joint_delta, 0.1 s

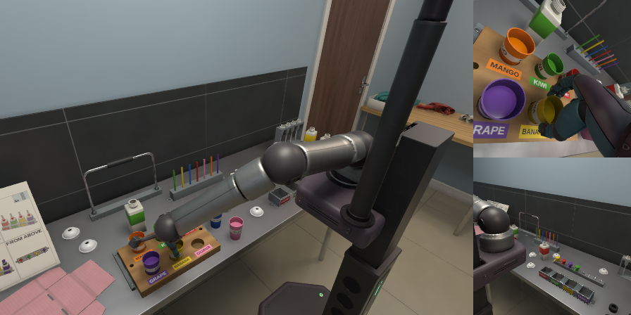R joints -88 79 -33 60 -4 58 96, 344 504 78, -6 -16 -99, 94 -34 0, 50, tips 15 12 125, 24 77 126, 6 77 125, -10 43 57, -22 42 52. Torso joints 816. Base. Camera -256 783 828, 64 -57 -52, -64 -77 5

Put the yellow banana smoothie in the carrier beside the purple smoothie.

R492469496530496499491521t500491500i500512500m500512500r501498503l500499503 B500500500
